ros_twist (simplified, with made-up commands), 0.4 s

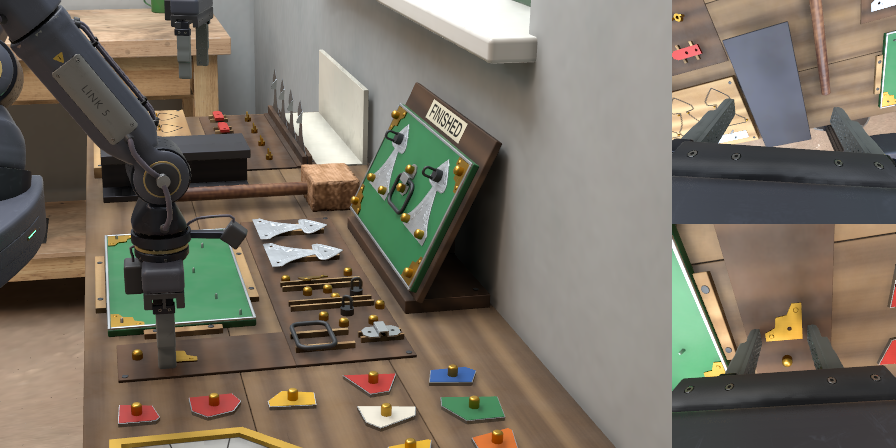R 456 -216 12, 0 0 -100, 28 -96 0, 52. L 330 450 228, 0 0 -100, 0 -100 0, 110. Base. Camera 808 -1399 590, -12 94 -32, 99 13 1

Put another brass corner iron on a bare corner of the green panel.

right_twist: {linear: {x: 0.001, y: 0.001, z: 0.002}, angular: {x: 0.00, y: 0.00, z: 0.00}}
right_gripper: {position: 0.036}
left_twist: {linear: {x: 0.000, y: 0.000, z: 0.000}, angular: {x: 0.00, y: 0.00, z: 0.00}}
left_gripper: {position: 0.110}
cmd_vel: {linear: {x: 0.000, y: 0.000}, angular: {z: 0.000}}
